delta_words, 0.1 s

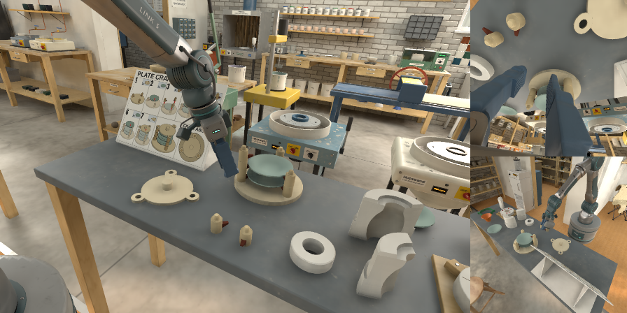R -5 328 590, 33 94 11, -30 0 95, 40. Base. Camera 1316, 3 46 89, 100 -6 0

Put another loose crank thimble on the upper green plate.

R left 16 down 24 near 43 tipnear 1 cw 8
